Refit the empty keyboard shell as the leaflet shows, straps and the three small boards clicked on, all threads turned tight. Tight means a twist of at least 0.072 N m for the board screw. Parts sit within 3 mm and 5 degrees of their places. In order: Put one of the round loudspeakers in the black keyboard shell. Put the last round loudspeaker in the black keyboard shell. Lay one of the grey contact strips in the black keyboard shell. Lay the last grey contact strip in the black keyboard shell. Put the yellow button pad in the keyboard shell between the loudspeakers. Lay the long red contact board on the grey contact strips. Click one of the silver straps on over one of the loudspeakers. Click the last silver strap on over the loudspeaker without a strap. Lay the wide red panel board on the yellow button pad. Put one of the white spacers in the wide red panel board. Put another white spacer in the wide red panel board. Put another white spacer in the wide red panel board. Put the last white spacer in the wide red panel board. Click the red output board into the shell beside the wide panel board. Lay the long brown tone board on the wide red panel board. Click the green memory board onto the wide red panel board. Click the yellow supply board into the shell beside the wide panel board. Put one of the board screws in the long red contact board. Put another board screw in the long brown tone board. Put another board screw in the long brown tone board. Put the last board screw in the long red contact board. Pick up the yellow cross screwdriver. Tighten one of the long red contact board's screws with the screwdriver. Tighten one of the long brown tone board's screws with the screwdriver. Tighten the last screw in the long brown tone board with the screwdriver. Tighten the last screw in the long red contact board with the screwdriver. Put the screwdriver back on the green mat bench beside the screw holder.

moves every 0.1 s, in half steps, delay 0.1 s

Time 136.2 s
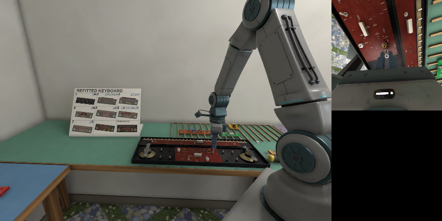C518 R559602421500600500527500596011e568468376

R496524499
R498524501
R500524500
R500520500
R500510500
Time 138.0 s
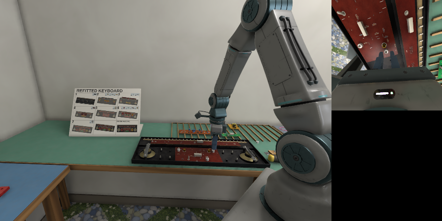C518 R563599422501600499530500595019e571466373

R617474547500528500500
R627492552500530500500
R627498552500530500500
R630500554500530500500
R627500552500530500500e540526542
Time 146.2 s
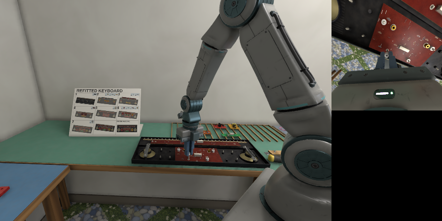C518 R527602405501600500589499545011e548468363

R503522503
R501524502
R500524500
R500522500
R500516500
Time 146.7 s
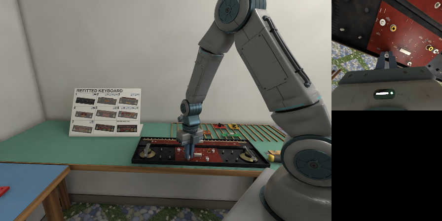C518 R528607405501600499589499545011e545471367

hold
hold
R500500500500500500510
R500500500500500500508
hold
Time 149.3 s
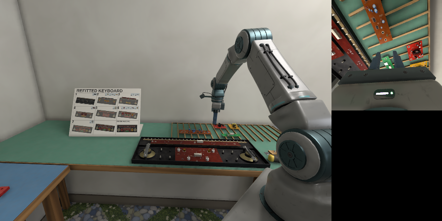C518 R580593481500600499528501596035e578490404

R570516604502468499500
R565528593502472499500
R544538566500480500500
R523540539502488499500
R507526517
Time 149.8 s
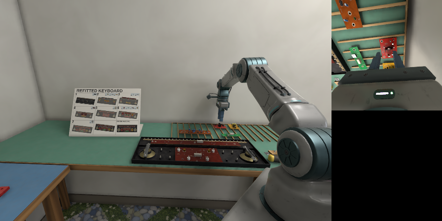C518 R593600500500600499507501600035e587512417

hold
R500500500
hold
hold
R497512499
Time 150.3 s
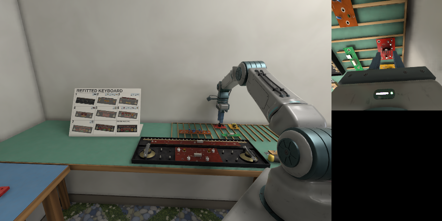C518 R593601501500600500506500600035e587513418

R497522499
R497530499501498502500
R500526500
R502516499500500500500
hold
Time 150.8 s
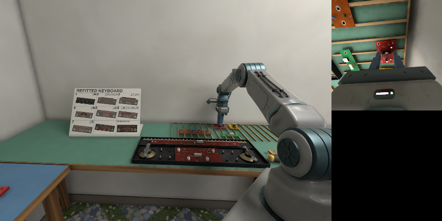C518 R593607501500600500506500600035e587515419

hold
R500498500500500500465
hold
hold
hold
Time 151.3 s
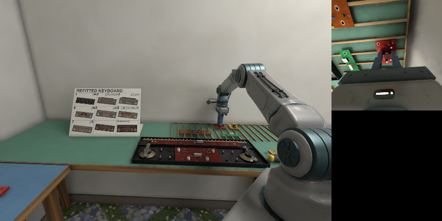C518 R593607501500600500506500600025e587515419

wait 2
R499480498
R496456495500502500500
R479428481500510500500
R459418463500520500500
R433430441500532500500
R415454424500540500500
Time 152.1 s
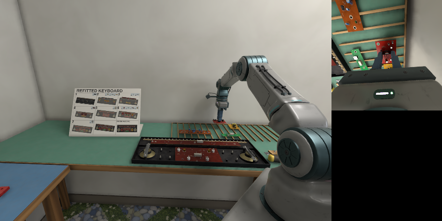C518 R588593496500600501515499599025e582500411

R406482414498546501500
R403494411498548501500
R403500411498548501500e434446443
R401500412498548501500e433452441
R401500412498548501500e437458440
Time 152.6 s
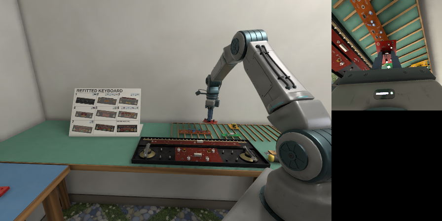C518 R564589475500600500553500585025e566484397

R403500411500548500500
R403500411500548500500
R401500412498548501500
R401500412499548503500
R403500411499548503500
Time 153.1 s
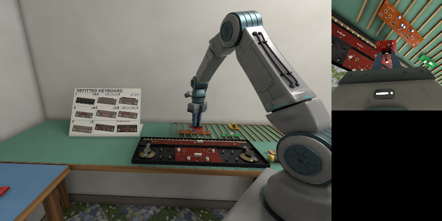C518 R539589453500600500583500556025e553476382

R403500411500548500500
R401502412498548501500
R402504413498548501500
R406510414498548501500
R414526420498544501500
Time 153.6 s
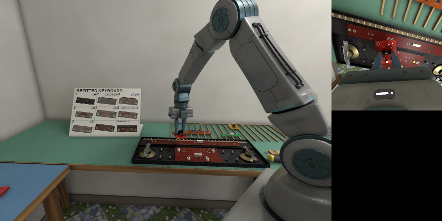C518 R515589431500600500598500517025e541473367

R426544431498536501500
R451552457500524500500e452524486
R474548479500512500500e463524497
R492532494
hold
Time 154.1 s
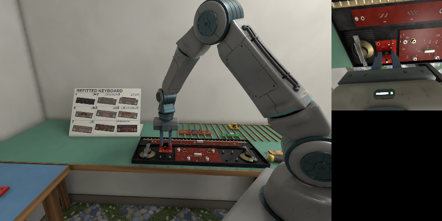C518 R501600419500600499600500494025e531478364

hold
hold
hold
R503512501
R503524501
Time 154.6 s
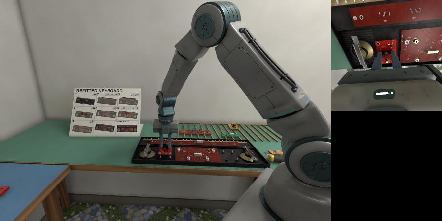C518 R501601419500600500600500495025e531478364

R501530502
R498530501
R500528500
R500528500
R500532500
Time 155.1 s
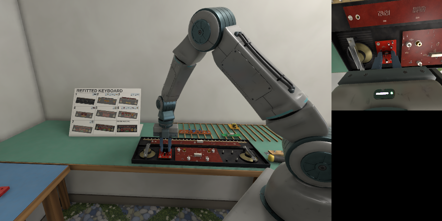C518 R502606419500600500600500495025e529481367

hold
hold
R500520500
R500512500
R500504500
R500496500
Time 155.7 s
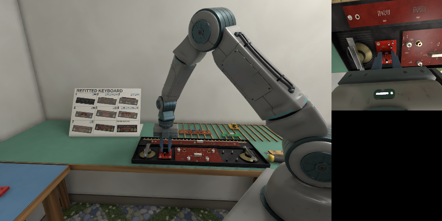C518 R502606419500600500600500495025e529481366

R500494500
hold
hold
R500496500
R500496500500500500510
R500498500500500500506
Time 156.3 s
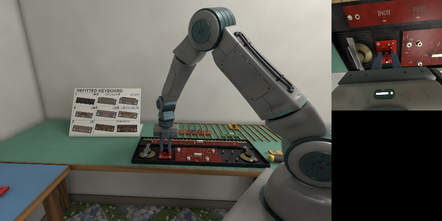C518 R502606419500600500600500495035e530481366

hold
hold
hold
R500500500
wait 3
R503480501500502500500
R506460506500506500500
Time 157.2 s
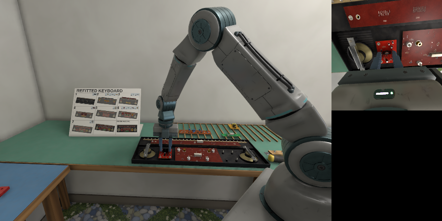C518 R501605419500600500600500495031e530480366

R525446534500526500500
R547450563500548500489
R564466591500566500500
R571482599500572500500
R575494604500576500500
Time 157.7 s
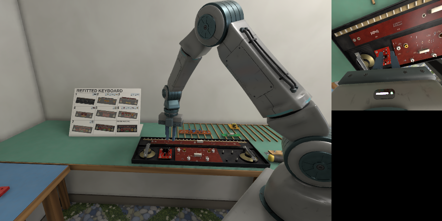C518 R511595432500600500592500460020e534479369

R575498606500578500500
R575500604500578500500
R573500605500578500500
R573502605500576500500
R574504603500576500500
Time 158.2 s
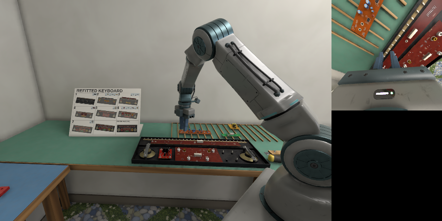C518 R530594459500600500546500411020e535490385

R570514597500572500500
R564522589500566500500
R545532563502546499500
R526536536502526499500
R509524514502510499500
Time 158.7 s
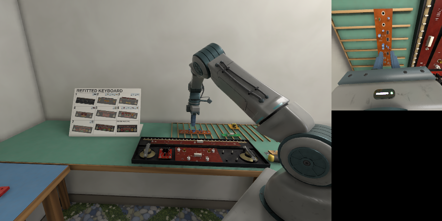C518 R545600479500600499495499400020e538504399

hold
hold
hold
hold
R502510499
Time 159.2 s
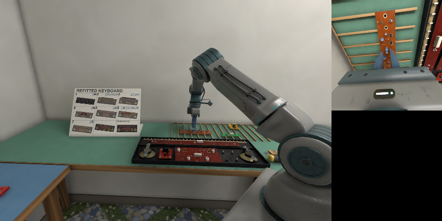C518 R546602480500600500492500400020e538505400

R504520499501500502500
R504528499
R502524499e493514504
R500516500
hold
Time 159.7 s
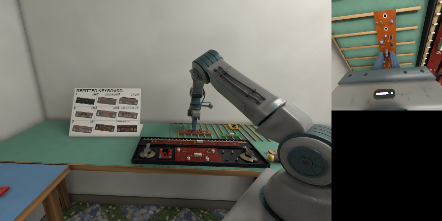C518 R547606480500600500492500400020e537507401

hold
R500500500500500500480
hold
hold
hold
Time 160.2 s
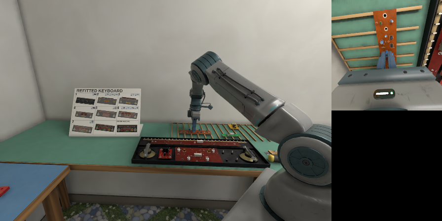C518 R547607480500600500492500400007e538507401

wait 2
R499478498500498500500
R500454494500492500500
R499436477500466500500
R497440457500438500500
R496454447500418500500
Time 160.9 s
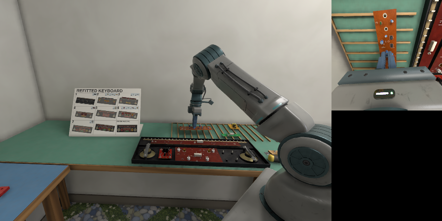C518 R546597476499600500514500401007e539498396

R497470444500414500500
R497484444499414498500
R497490442499414498500
R495494443500414500500
R495496445500414500500
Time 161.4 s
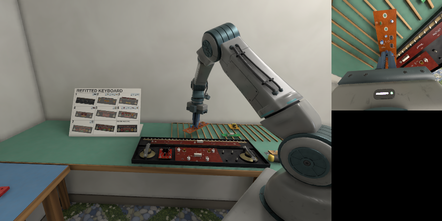C518 R545592462500600500578500438007e545484387

R498498446500414500500
R497500444500412500500
R497500444500412500500
R495500445500414500500
R495500445500414500500
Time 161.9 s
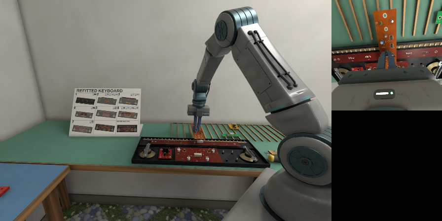C518 R544592448499600500600501508007e552475380

R497500444499414498500
R497502444501414497500
R495504443500412500500
R495506443500412500500
R498508446499414498500
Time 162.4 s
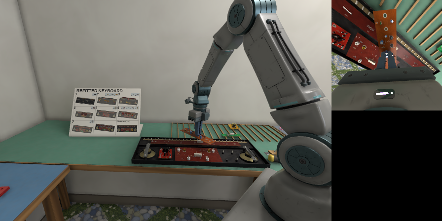C518 R542592434500600500566500575007e559469375

R498512446499414498500
R496518447499416498500
R497526457500432500500
R497532470500454500500
R500524485500478500500
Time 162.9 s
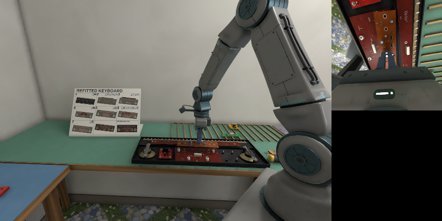C518 R541598422501600500509500600007e562468373

R499510496500492500500
hold
hold
hold
R499508498499500498500
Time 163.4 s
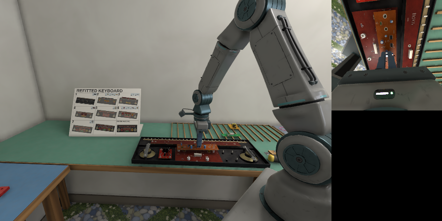C518 R541599421501600500506500600007e562468374

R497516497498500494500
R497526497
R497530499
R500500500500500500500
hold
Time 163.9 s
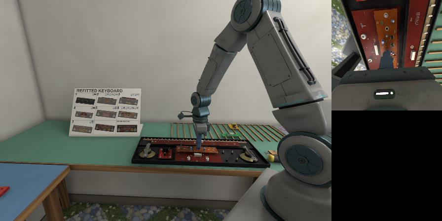C518 R541601420503600499506501600000e560469375

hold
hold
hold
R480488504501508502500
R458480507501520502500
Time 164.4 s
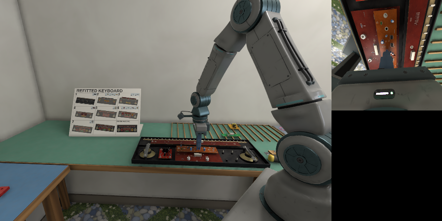C518 R540601421503600499508501600000e560469375

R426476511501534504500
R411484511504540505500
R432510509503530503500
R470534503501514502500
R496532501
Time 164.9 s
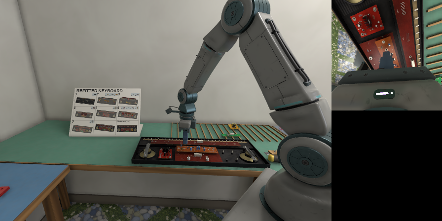C518 R524600423501600500531500595000e552472375

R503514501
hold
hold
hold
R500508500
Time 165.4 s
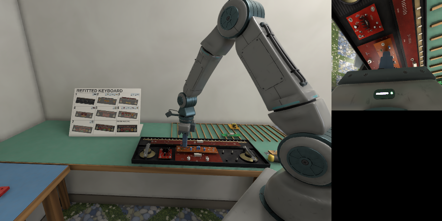C518 R525602423500600500531500595000e551473376

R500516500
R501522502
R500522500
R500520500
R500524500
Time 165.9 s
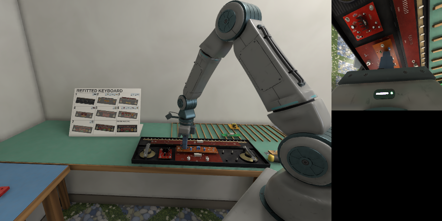C518 R525605423500600500531500595000e550475378

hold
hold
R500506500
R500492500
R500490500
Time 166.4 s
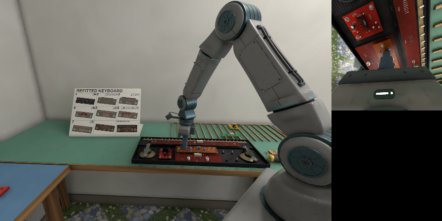C518 R525605423500600500531500595000e551475378

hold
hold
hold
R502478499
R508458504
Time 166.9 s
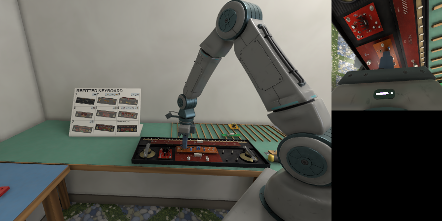C518 R525603423500600500531500595000e551473377

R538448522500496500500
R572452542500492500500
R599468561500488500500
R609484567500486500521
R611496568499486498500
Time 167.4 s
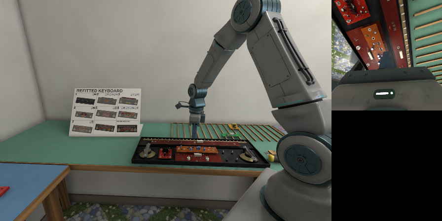C518 R542594434500600500524500597006e563470377

R613498567499486498500
R613500567502486499500
R614500569502486499500
R612500570500488500500
R611500568500488500500
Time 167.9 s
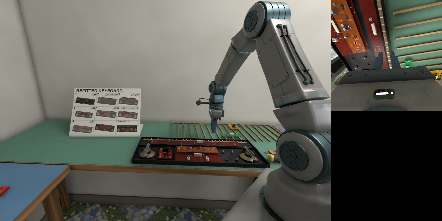C518 R571593451500600500512500599021e577473387

R611502568500486500500
R609506566501486497500
R603520562501488497500
R591534555502490499500
R562542537500492500500
